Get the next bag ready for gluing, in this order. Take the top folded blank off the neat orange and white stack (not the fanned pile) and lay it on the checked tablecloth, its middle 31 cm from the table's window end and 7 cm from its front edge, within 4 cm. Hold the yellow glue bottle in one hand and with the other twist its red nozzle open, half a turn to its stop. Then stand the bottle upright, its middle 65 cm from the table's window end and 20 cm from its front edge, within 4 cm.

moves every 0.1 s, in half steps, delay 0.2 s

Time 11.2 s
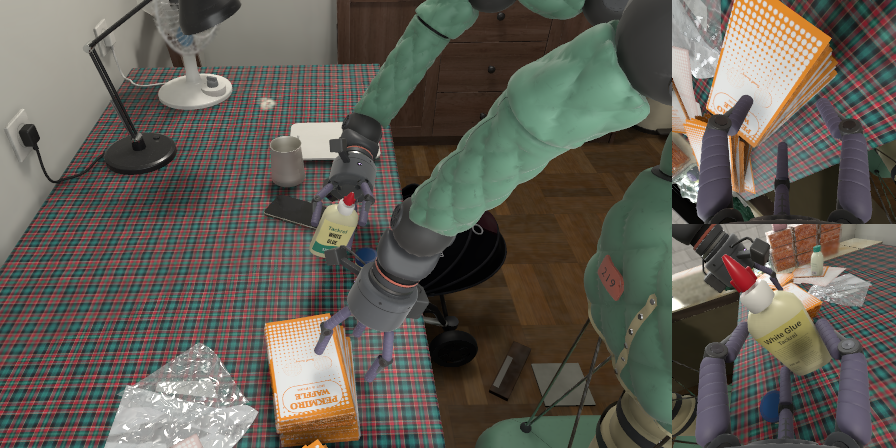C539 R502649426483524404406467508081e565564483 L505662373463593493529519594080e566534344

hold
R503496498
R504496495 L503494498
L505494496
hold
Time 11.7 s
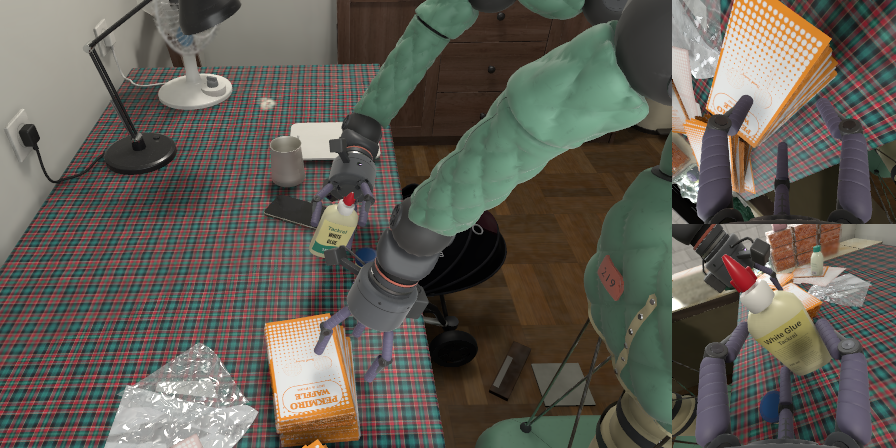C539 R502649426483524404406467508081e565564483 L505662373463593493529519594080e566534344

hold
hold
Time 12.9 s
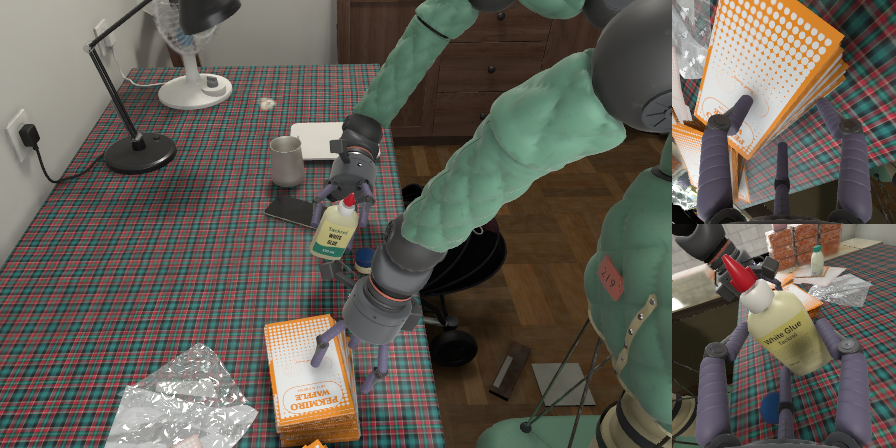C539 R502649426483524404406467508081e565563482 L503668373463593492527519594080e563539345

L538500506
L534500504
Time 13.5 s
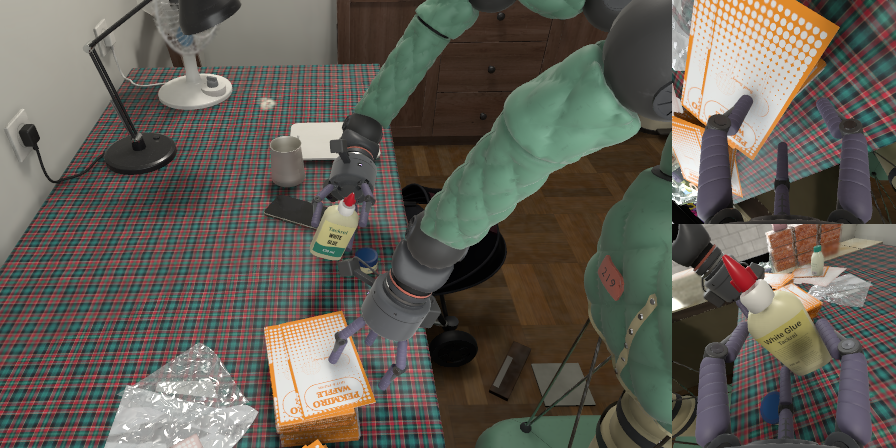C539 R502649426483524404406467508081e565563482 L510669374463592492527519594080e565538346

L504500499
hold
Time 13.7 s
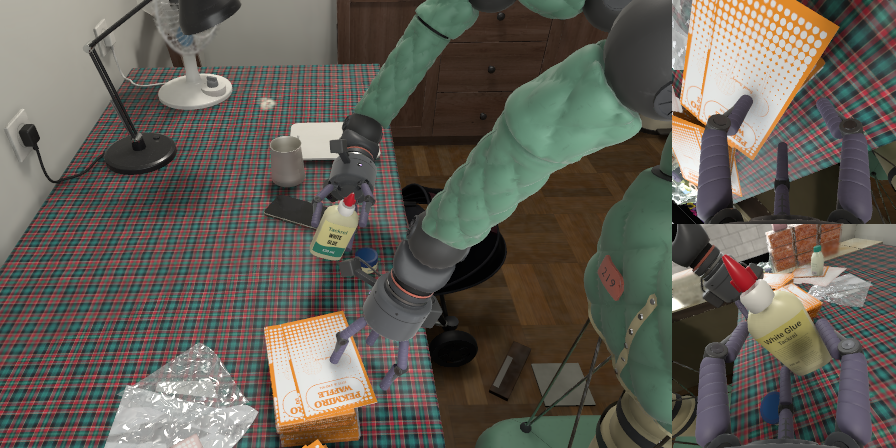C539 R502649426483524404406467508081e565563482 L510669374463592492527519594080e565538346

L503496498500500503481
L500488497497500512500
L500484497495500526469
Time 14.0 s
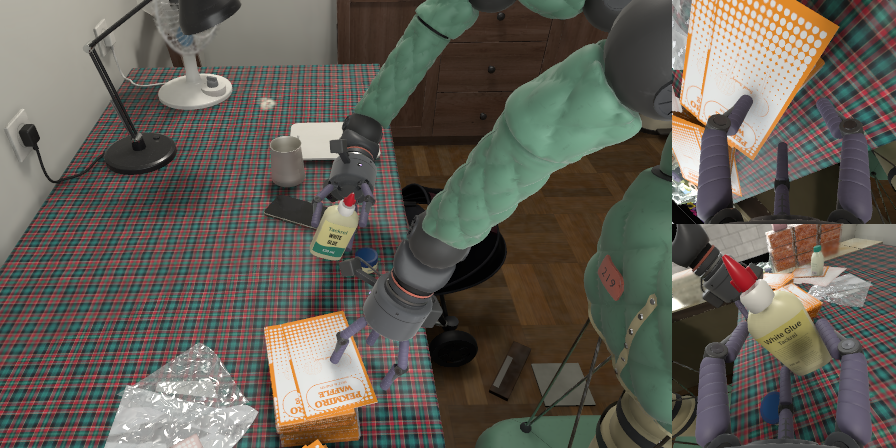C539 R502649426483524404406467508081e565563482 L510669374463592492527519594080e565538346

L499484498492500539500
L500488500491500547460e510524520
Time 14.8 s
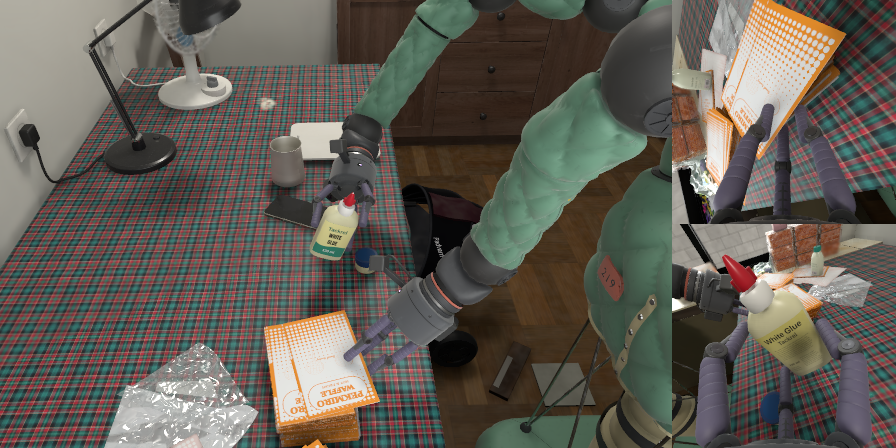C539 R502649426483524404406467508081e565564482 L509666374428568484515537592026e568544350

L494492499492500542497
L496492498494500532500
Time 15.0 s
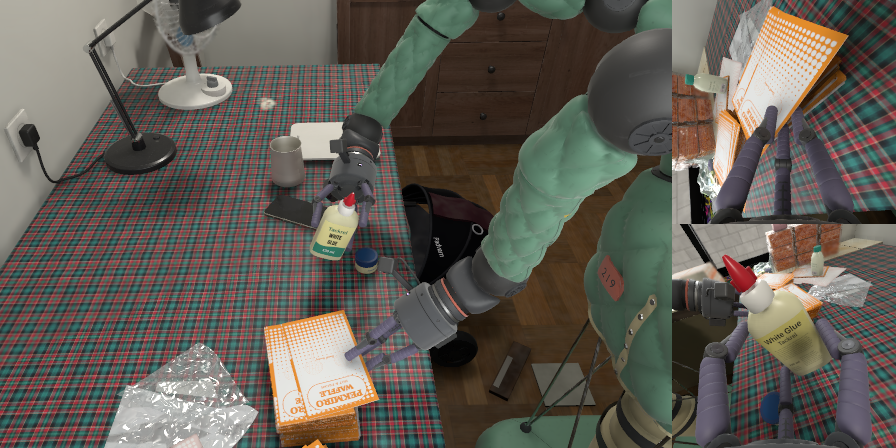C539 R502649426483524404406467508081e565563482 L508666374419556483509542590019e568549352

hold
hold
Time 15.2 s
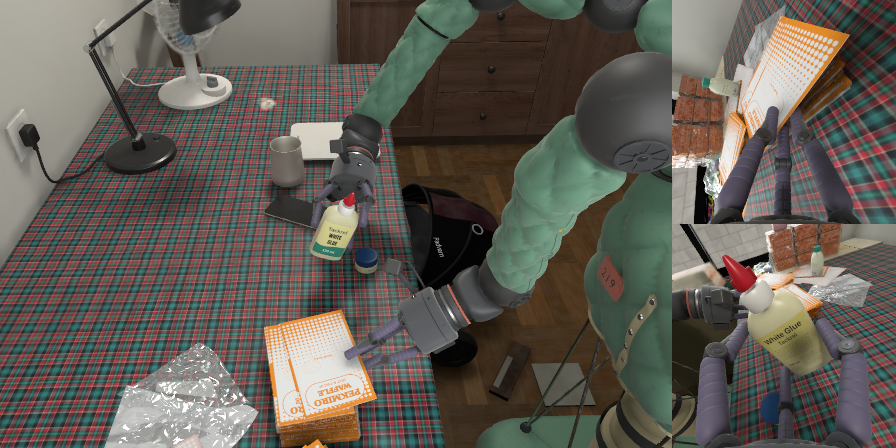C539 R502649426483524404406467508081e565563482 L508666374414548481506544590017e567555354

hold
L502496499498500501492
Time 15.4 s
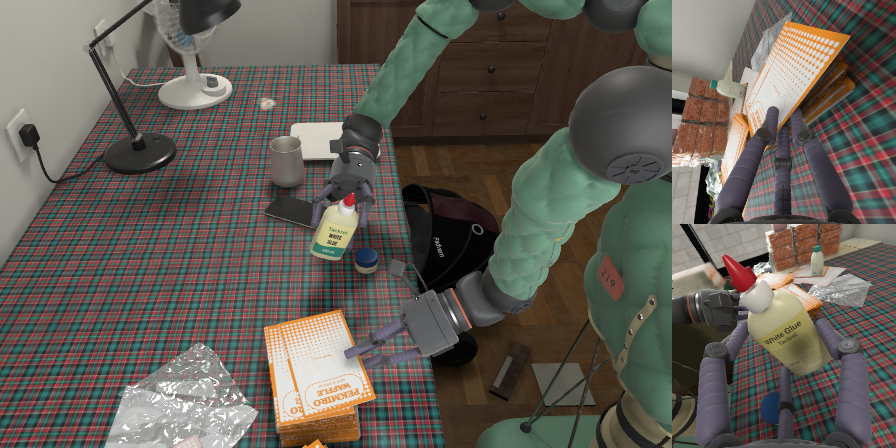C539 R502649426483524404406467508081e565563482 L507666374411542481502545589016e567558355

hold
hold
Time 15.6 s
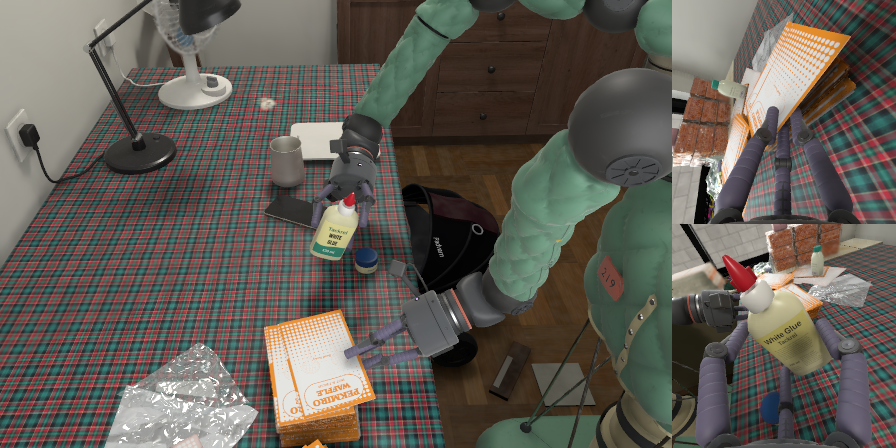C539 R502649426483524404406467508081e565563482 L507666374411541481502545589014e567559355

hold
L503494498
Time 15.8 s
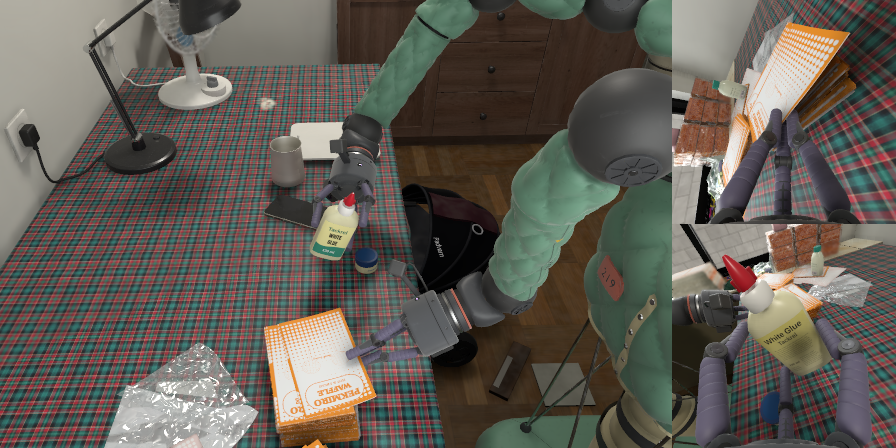C539 R502649426483524404406467508081e565563482 L507665374411541481502546589007e567559355

L504484499
L506472498
L507458499
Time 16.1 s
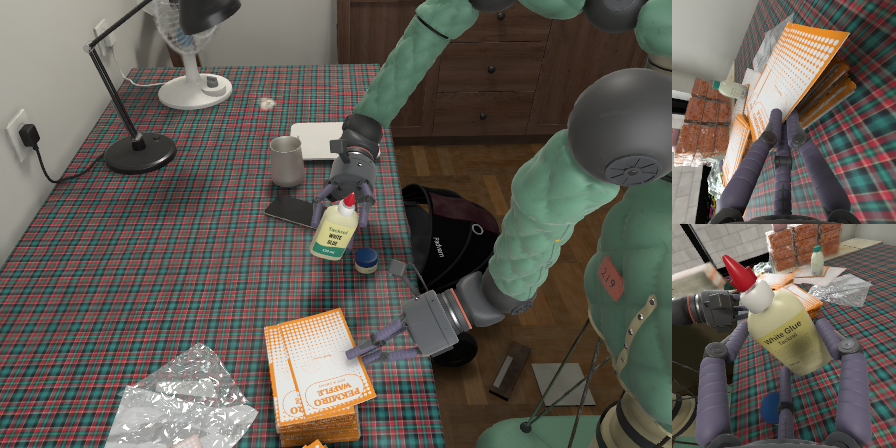C539 R502649426483524404406467508081e565564482 L507665374411541481502546589007e567559355

L516448501
L526442505
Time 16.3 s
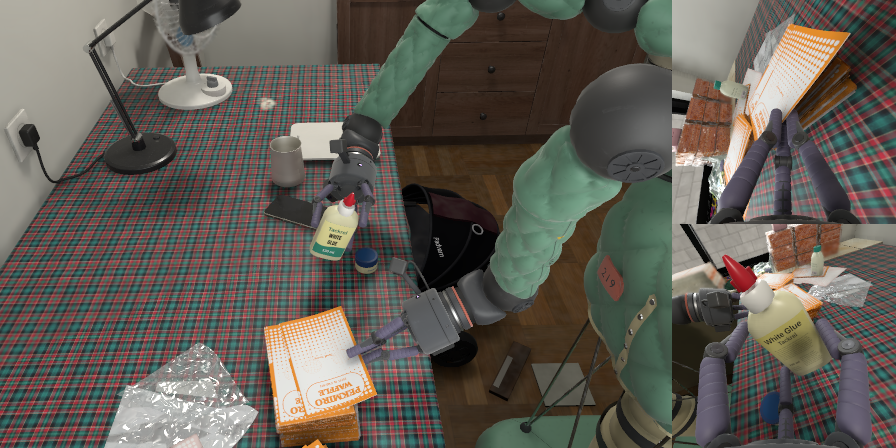C539 R502649426483524404406467508081e565564482 L508664374411541481502546589007e567557355

L535444506
L535452506
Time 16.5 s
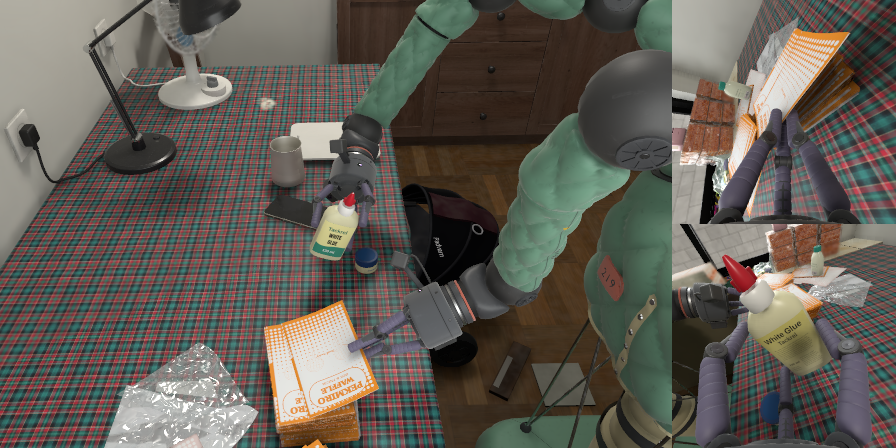C539 R502649426483524404406467508081e565564482 L508660374411541481502546589007e568553355

L528466504
L516480501
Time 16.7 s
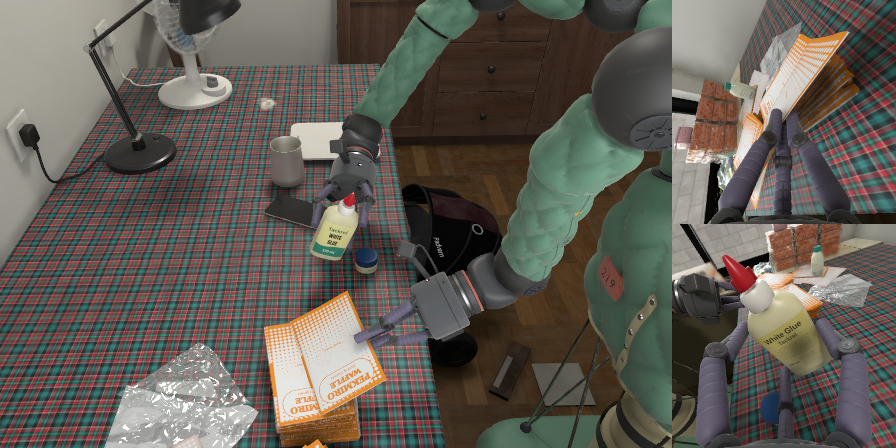C539 R502649426483524404406467508081e565564482 L511656375411541481502546589007e570549355

hold
hold
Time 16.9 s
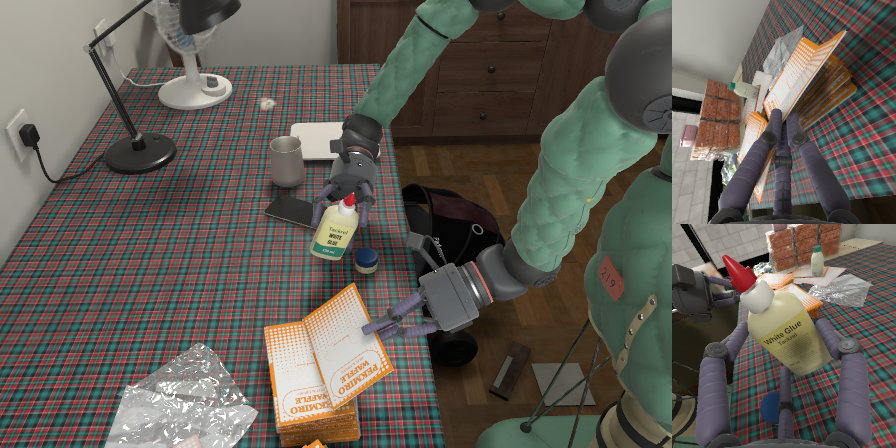C539 R502649426483524404406467508081e565564482 L514653375411541481502546589007e572546356

hold
L503496498
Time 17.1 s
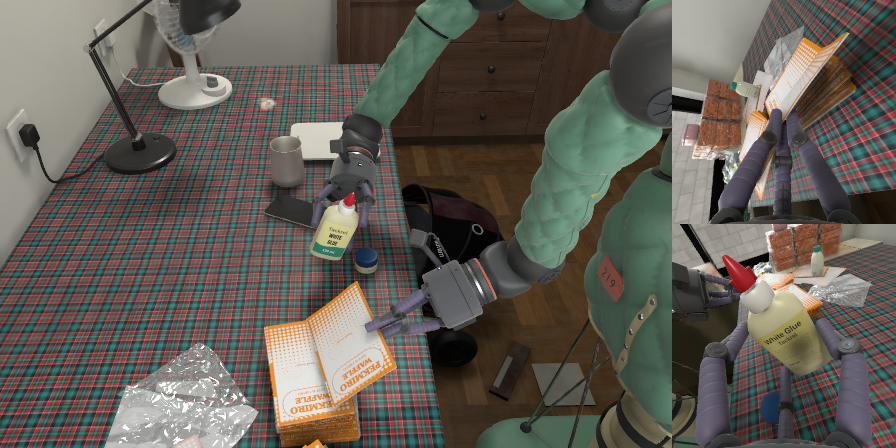C539 R502649426483524404406467508081e565564482 L514652375411541481502546589007e572545356

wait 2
L511498494
L524498489
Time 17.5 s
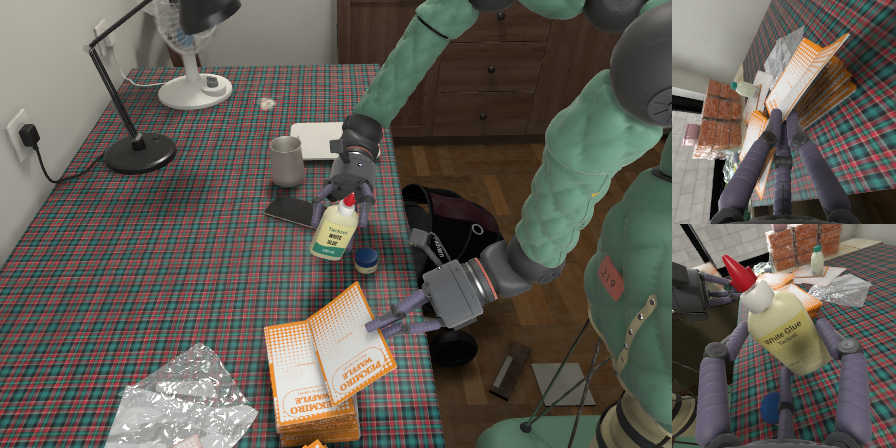C539 R502649426483524404406467508081e565564482 L514652375411541481502546589007e572545356

L544500479
L564502468
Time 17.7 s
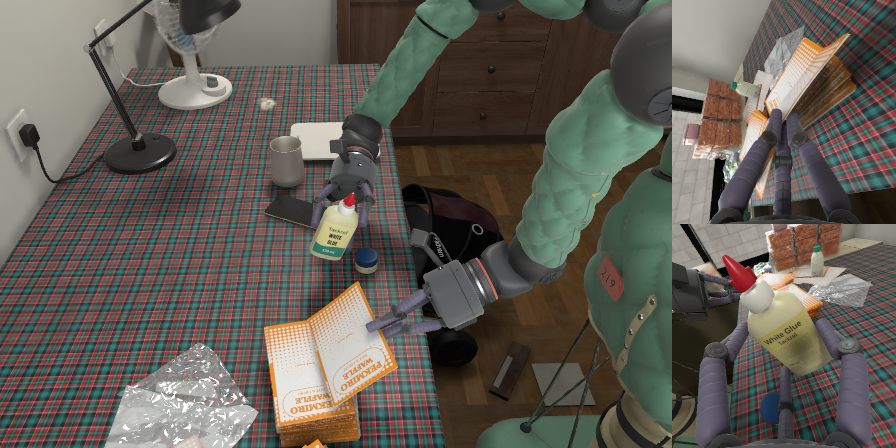C539 R502649426483524404406467508081e565564482 L515652375411541481502546589007e573545356

L579506462
L585512460
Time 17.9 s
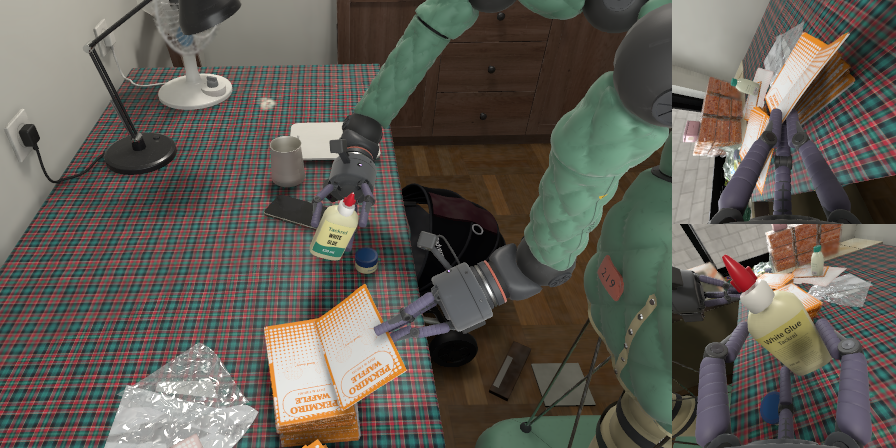C539 R502649426483524404406467508081e565564482 L518652373411541481502546589007e573545356

L575524463e492532483
L558538470e485548487
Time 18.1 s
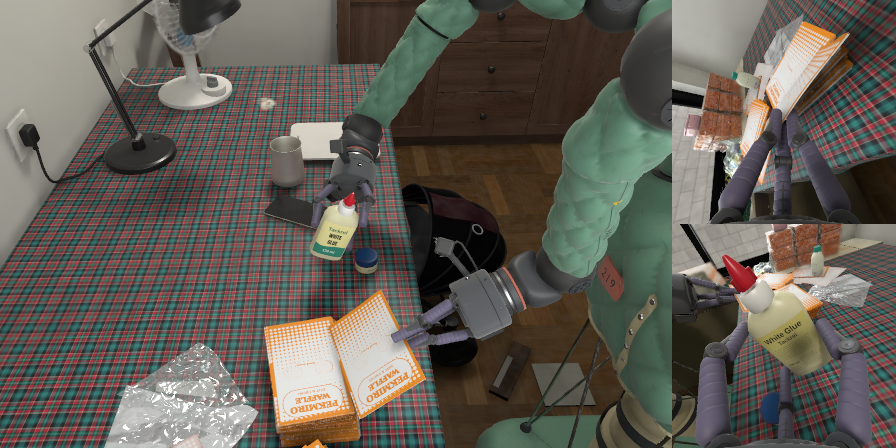C539 R502649426483524404406467508081e565564482 L525653370411541481502546589007e574545354

L535556480e477566490
L517568487e474578490
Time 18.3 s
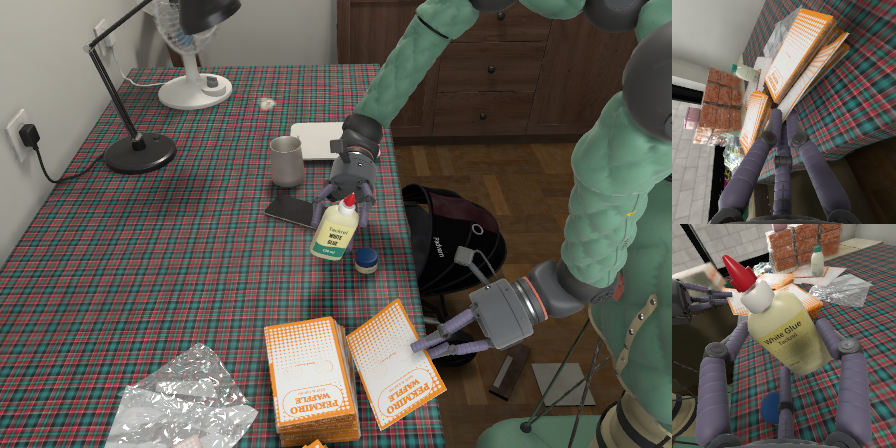C539 R502649426483524404406467508081e565564482 L531655367411541481502546589007e574546353

L505570494
L502566496
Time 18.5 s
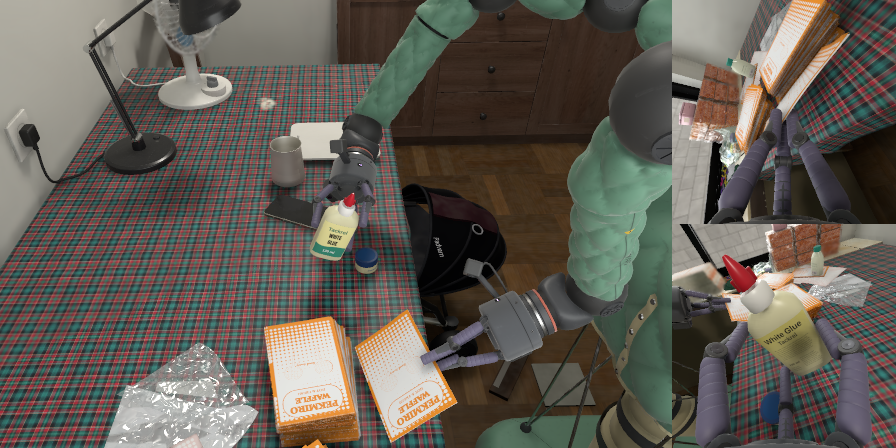C539 R502649426483524404406467508081e565564482 L534659366411541481502546589007e572551352

L502556499
L502542499500500500513
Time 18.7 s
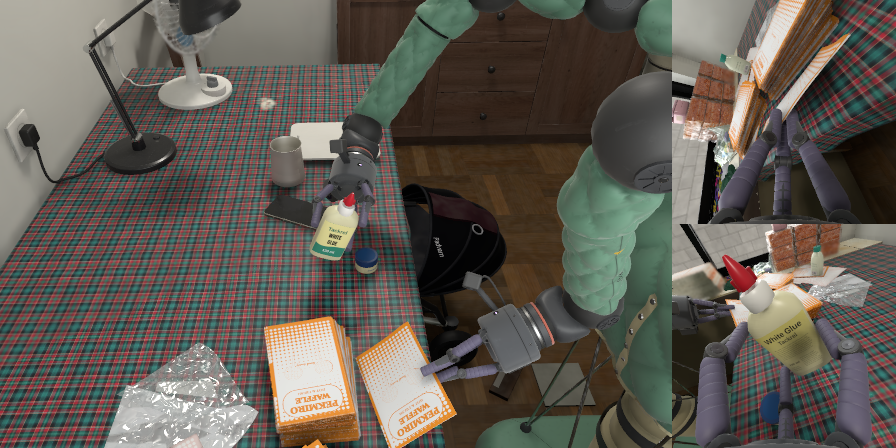C539 R502649426483524404406467508081e565564482 L534665366411541481502546589007e570558351

L502528499
L502516499501500502517
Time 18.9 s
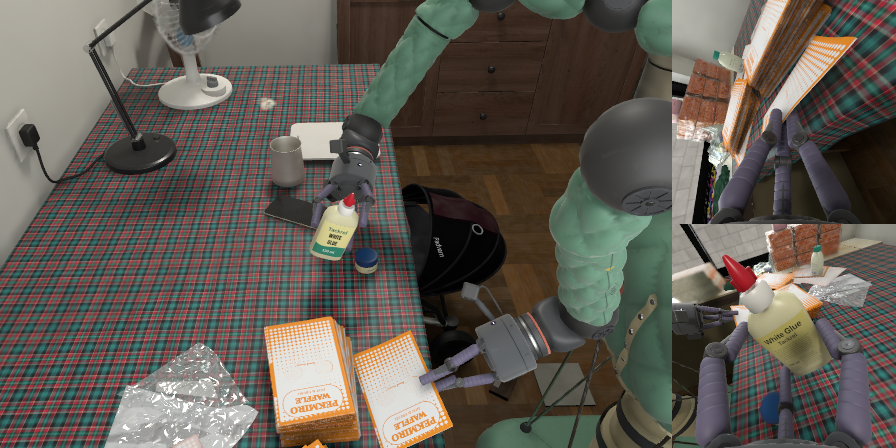C539 R502649426483524404406467508081e565564482 L534670366411541480502546589007e569563351

L503504498
L500494497
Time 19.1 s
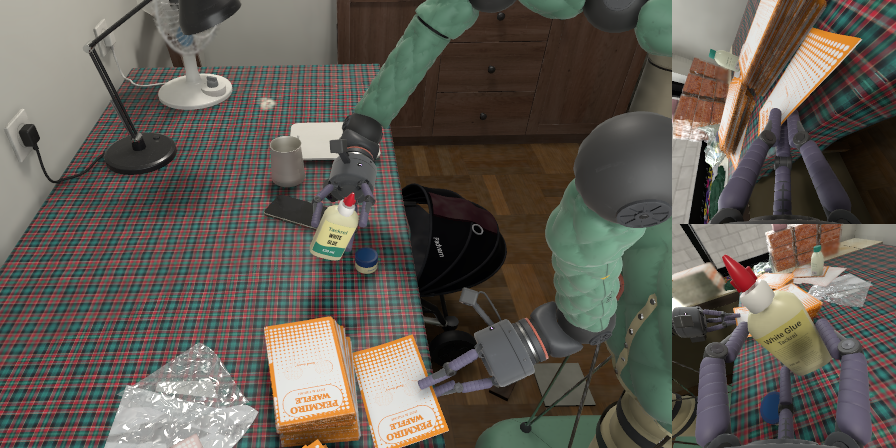C539 R502649426483524404406467508081e565563482 L534673366411540480502546589015e569567351

hold
hold
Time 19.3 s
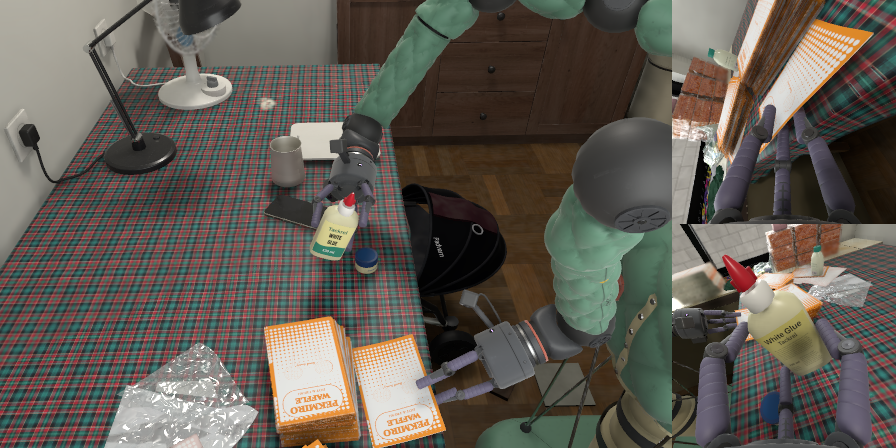C539 R502649426483524404406467508081e565564482 L534673366411540481501546589024e569568350

L502496499
hold
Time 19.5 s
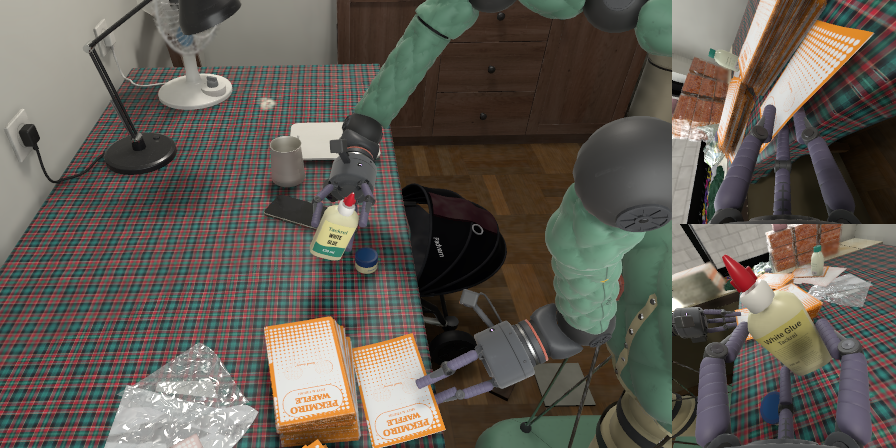C539 R502649426483524404406467508081e565564482 L534673365410540481501546589024e569568350

hold
L508496501501500492504
L516494501503500485508
L525492503506500475500
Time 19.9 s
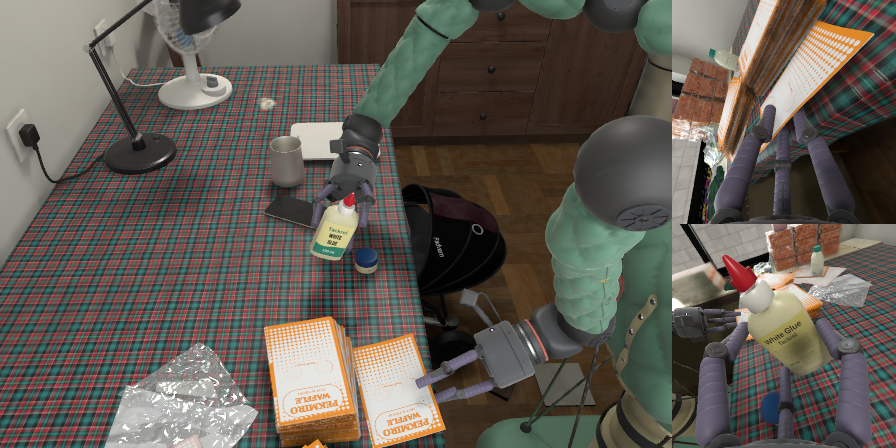C539 R502649426483524404406467508081e565564482 L534673366410540481501546589024e569567350

L531494504507500470511
L535492506507500464500
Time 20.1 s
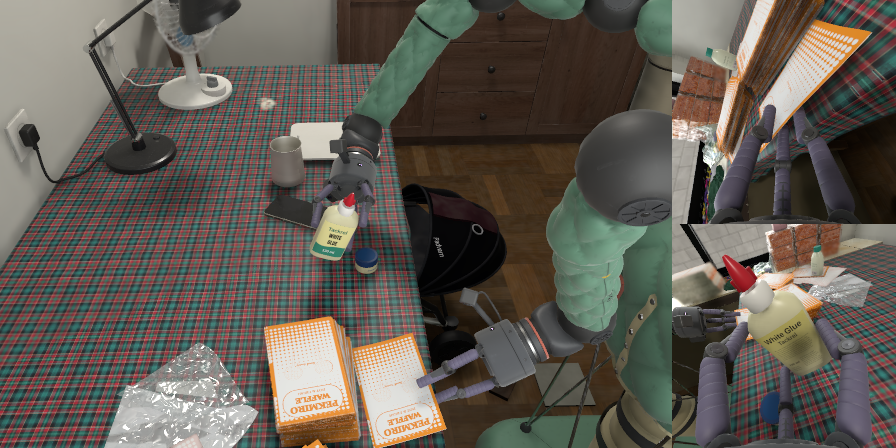C539 R502649426483524404406467508081e565564482 L534672366412543481503545589024e569565351

L535492506507500464500
L531492504507500467500
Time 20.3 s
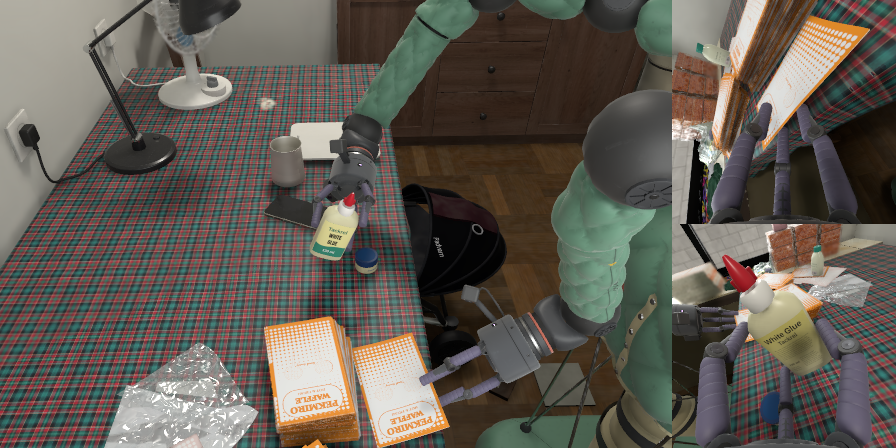C539 R502649426483524404406467508081e565564482 L537672366416550482506543590035e570560351

L527490502505500471500
L518480504497502480500
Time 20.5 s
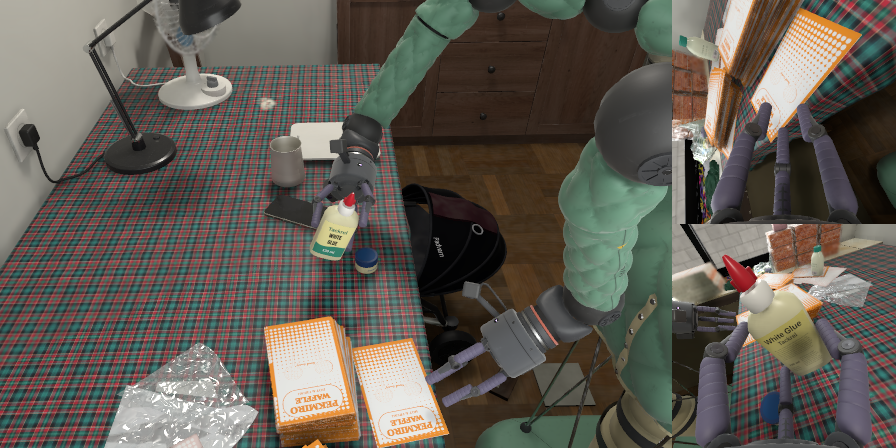C539 R502649426483524404406467508081e565564482 L539672367421559483511540591035e571554351

L506464505483506485503
L497436510463512488500
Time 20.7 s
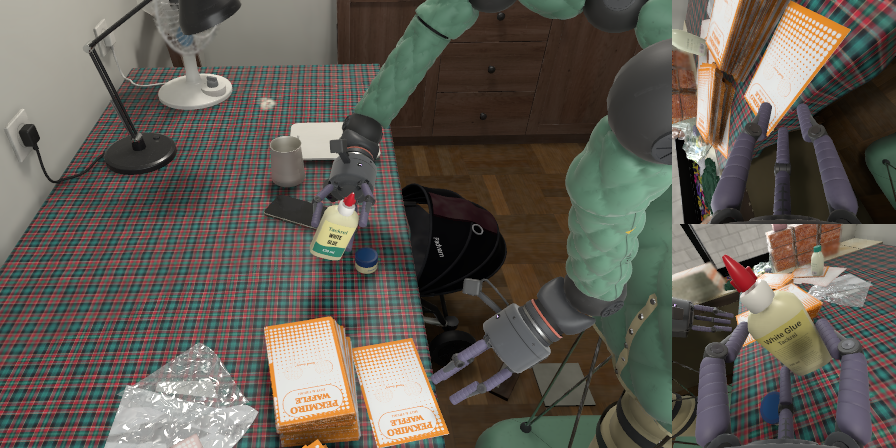C539 R502649426483524404406467508081e565564482 L541671367427566484514538592035e572549350

L488408517445520484505
L482386529432528477500
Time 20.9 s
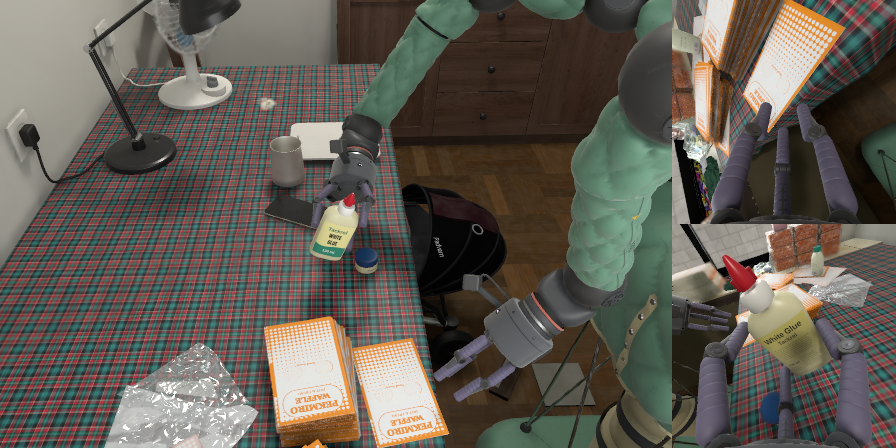C539 R502649426483524404406467508081e565564482 L542669368430569483517540590035e573545351

L477376538426534466506
L474376548431542460500
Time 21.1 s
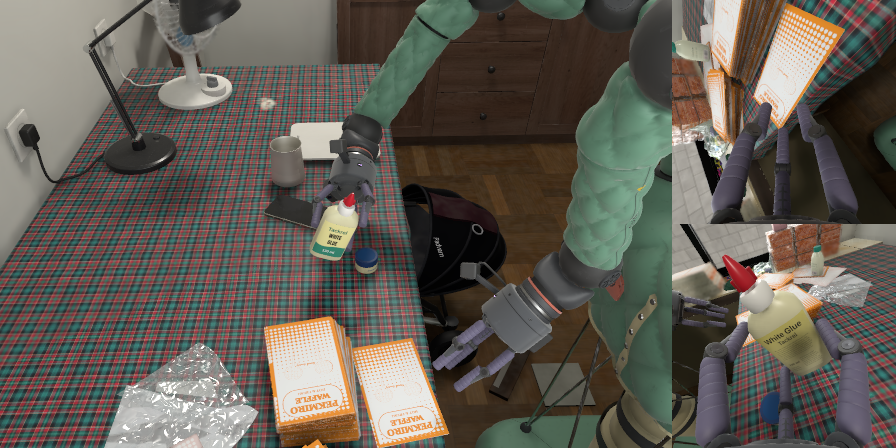C539 R502649426483524404406467508081e565564482 L541663369431569477523550583036e575538356

L469382554441546452500
L468392560451548449500e527412512
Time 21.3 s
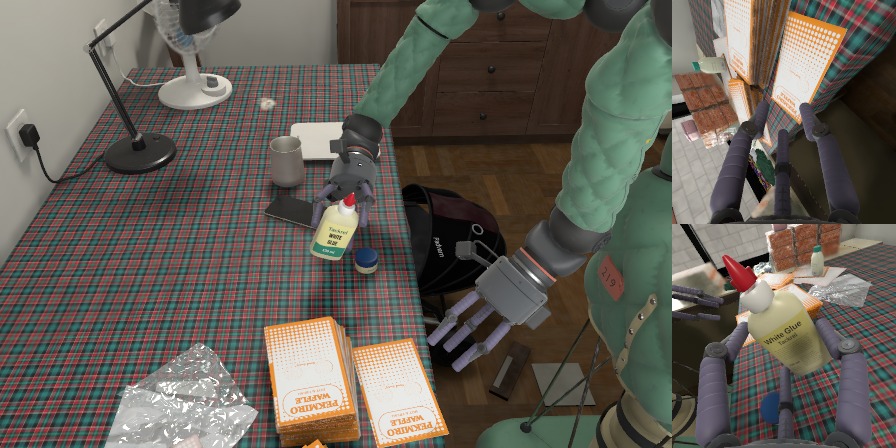C539 R502649426483524404406467508081e565564482 L539654371434569469534564569042e579529361

L465402565464552450500e520422500
L461410571472556451500e519438493
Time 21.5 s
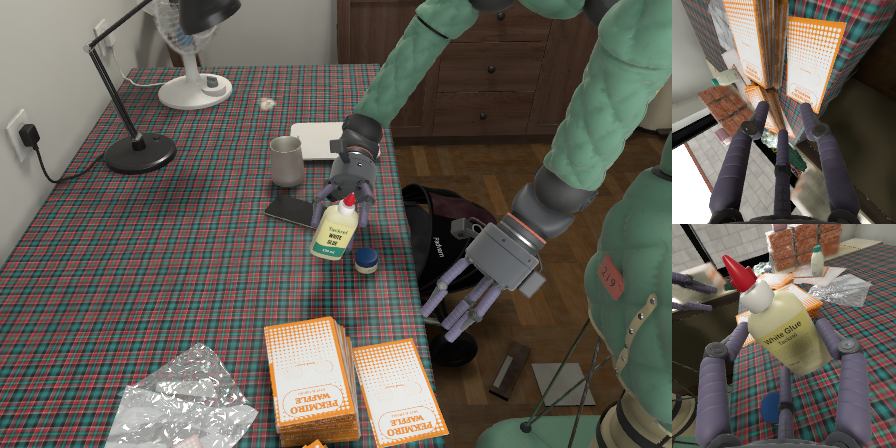C539 R502649426483524404406467508081e565564482 L537644376439571464550570551042e583521363

L457416576482560453503
L454424584491564456500
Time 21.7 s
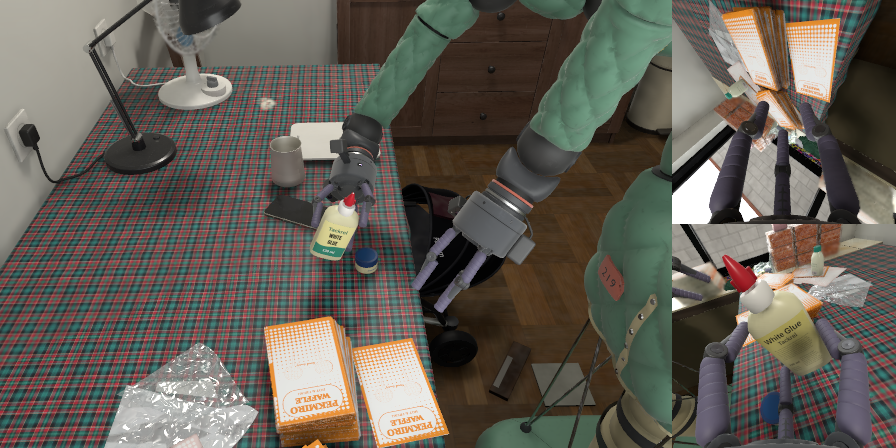C539 R502649426483524404406467508081e565564482 L534636381445575463566566535042e585514364

L451428591498566458500
L448436596505570464500
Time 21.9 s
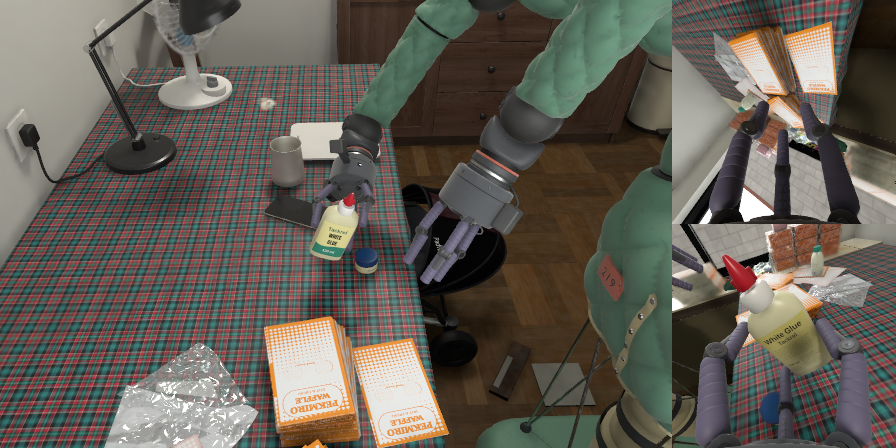C539 R502649426483524404406467508081e565563482 L530629387450580467579558520042e587509362

L445440598508574468500
L442452598513574475500
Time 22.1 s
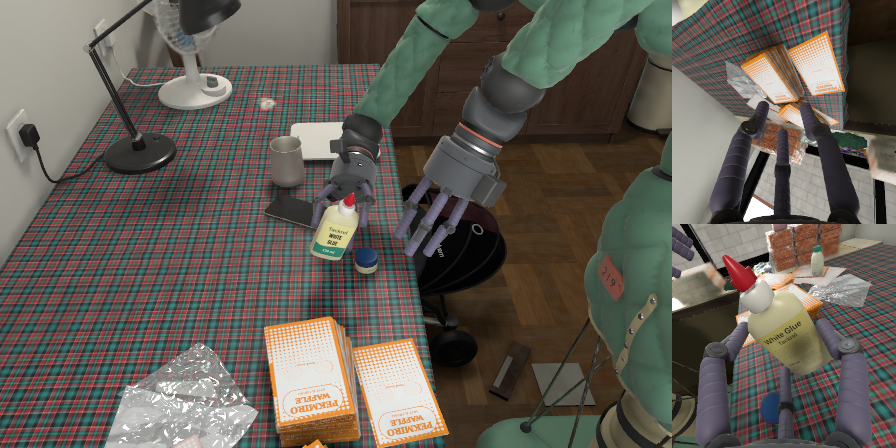C539 R502649426483524404406467508081e565563482 L527623394455585474588548504043e589507361

L442470595515572481500
L444492584516562488500
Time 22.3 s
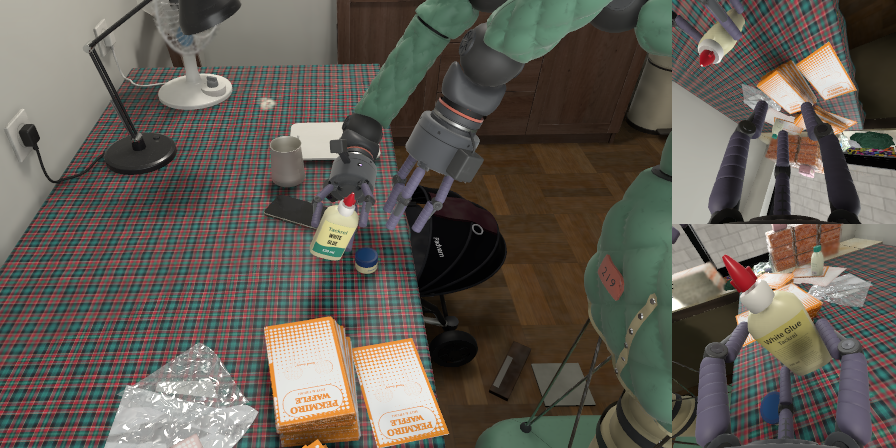C539 R502649426483524404406467508081e565563482 L522619402460590484591539487045e589506360

L451514568514550492500
L461524551510536497500
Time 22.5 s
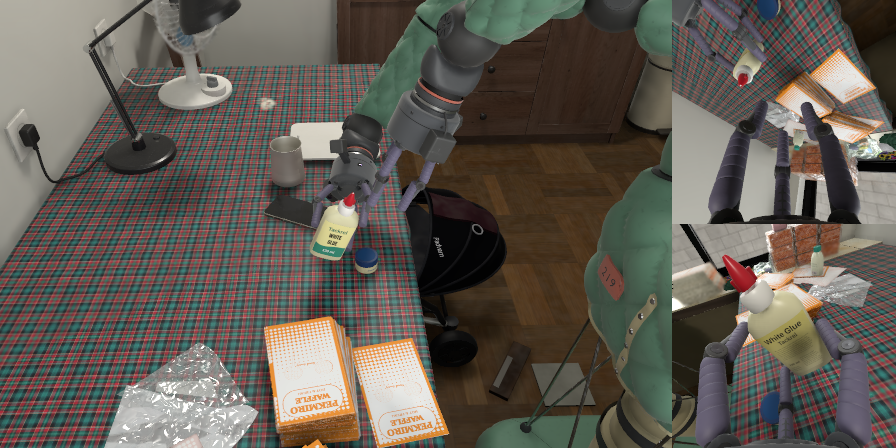C539 R502649426483524404406467508081e565563482 L517616410464593496589534470045e587507360

L473524534507524499500
L483516518
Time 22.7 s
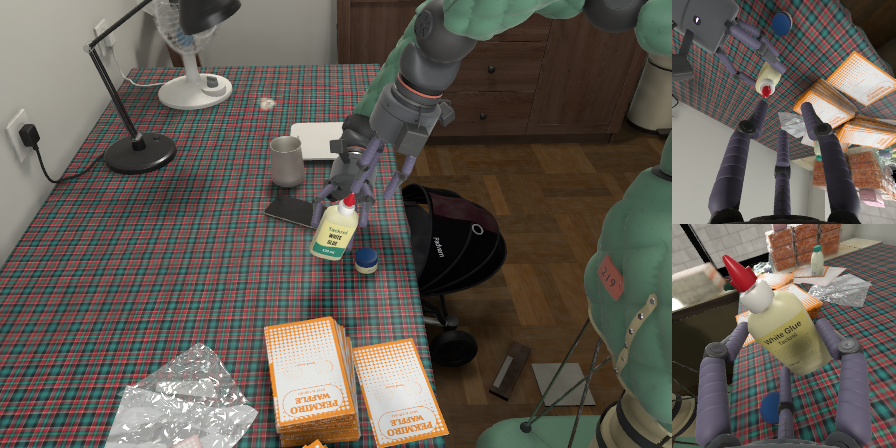C539 R502649426483524404406467508081e565563482 L513616417467594505585533458045e584509361

L493508508503506500500
hold
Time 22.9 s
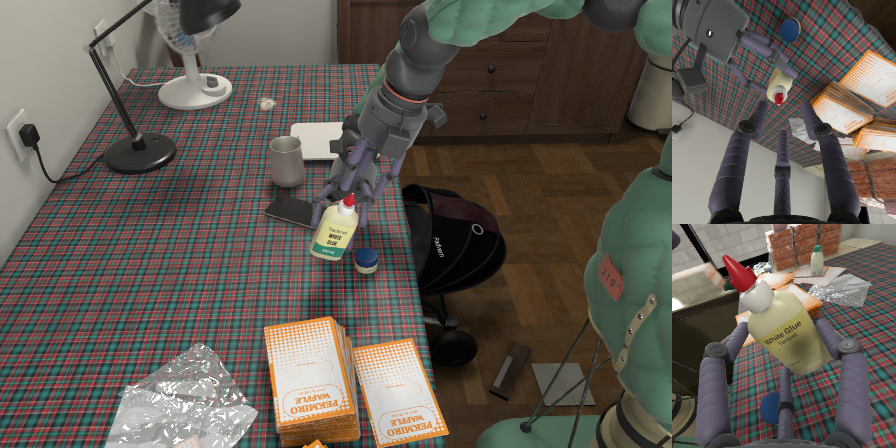C539 R502649426483524404406467508081e565563482 L510619420468594510581533452045e582512363

hold
hold
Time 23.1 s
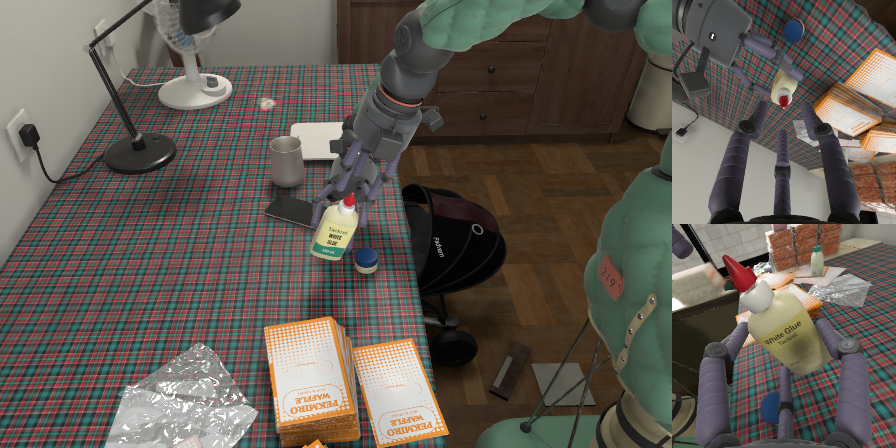C539 R502649426483524404406467508081e565563482 L508620421468594512580534451045e581513363

hold
hold
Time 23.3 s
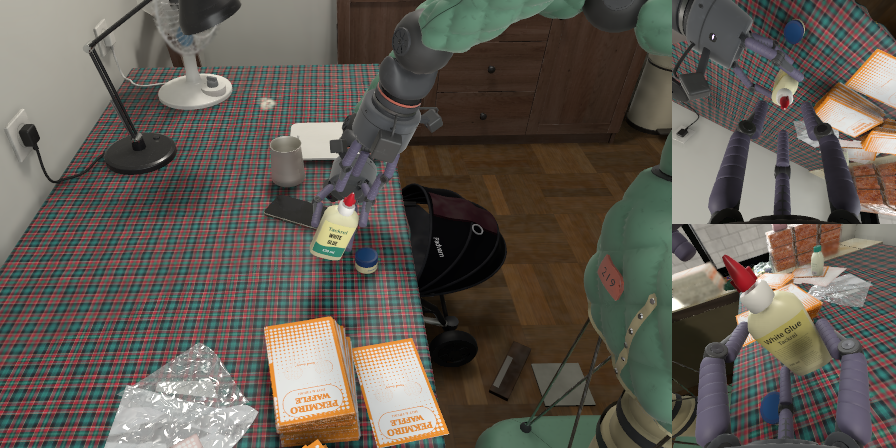C539 R502649426483524404406467508081e565563482 L508620421468594512580534451045e580513363

L499506498502502499493
L494518499504502495484
L490530500
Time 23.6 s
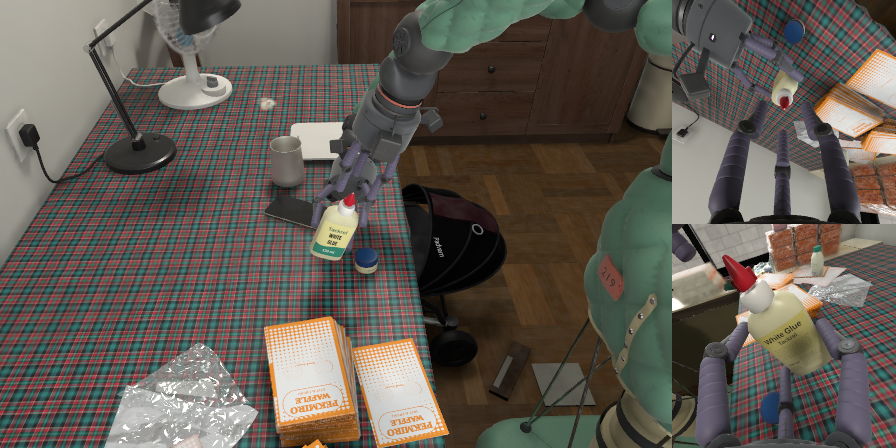C539 R502649426483524404406467508081e565563482 L508620421468594512580534451045e580513363

L488536501504502495483
L490534503
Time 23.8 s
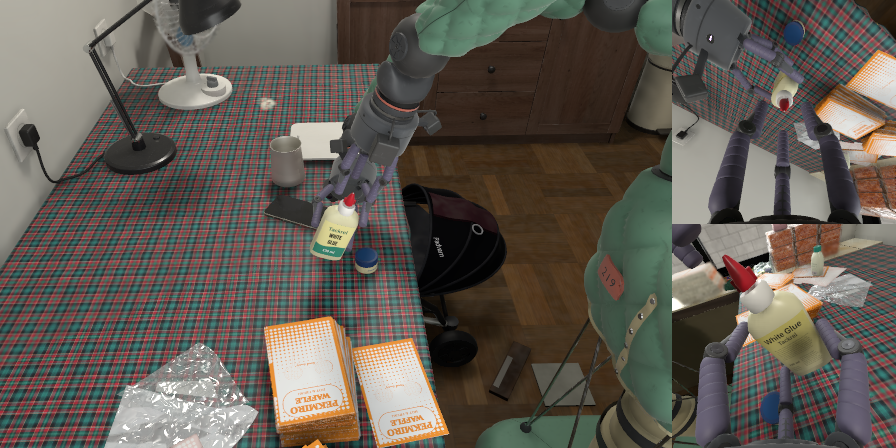C539 R502649426483524404406467508081e565563482 L508622421470594513580533450045e580514363

L492528503
L497516502
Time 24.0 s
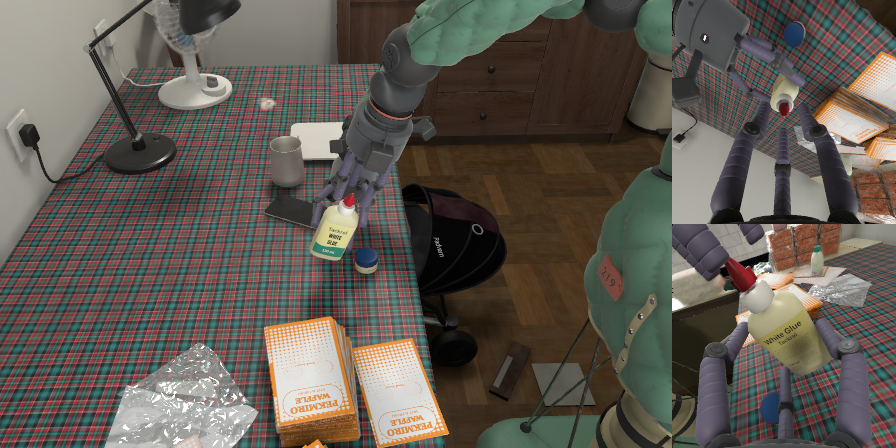C539 R502649426483524404406467508081e565563482 L507625422471595514581532450031e578516364

hold
hold
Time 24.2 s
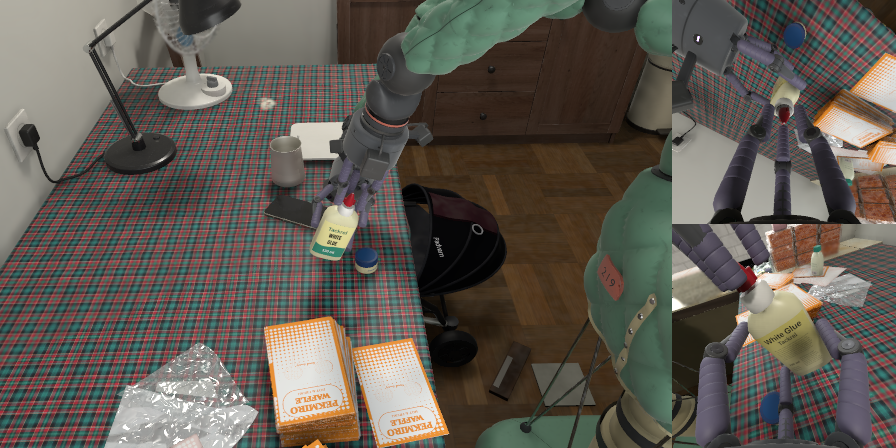C539 R502649426483524404406467508081e565563482 L506628422471595514581532450028e576518364

L502496499500500500481
hold
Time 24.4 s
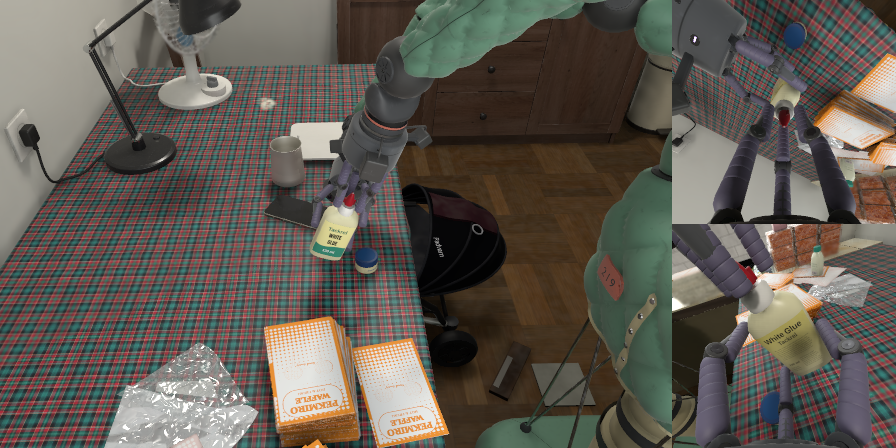C539 R502649426483524404406467508081e565563482 L506629422471595514581532450028e575519365

hold
hold
L503498498
